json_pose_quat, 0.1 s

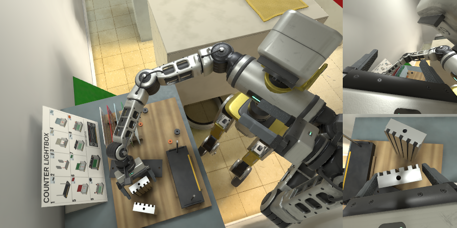R 585 -152 950, 12 56 -82, 98 -21 0, 110. L 298 18 1430, 0 -100 -6, -84 3 -53, 110. Base. Camera 576 43 1845, -31 -34 -89, -69 72 -3
{"right": {"position": [0.585, -0.152, 0.950], "rotation": [0.187, -0.741, -0.602, -0.233], "gripper": 0.110}, "left": {"position": [0.298, 0.018, 1.430], "rotation": [0.330, 0.352, -0.638, 0.601], "gripper": 0.110}, "base": [0.000, 0.000, 0.000]}

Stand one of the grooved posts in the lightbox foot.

{"right": {"position": [0.585, -0.153, 0.950], "gripper": 0.070}}
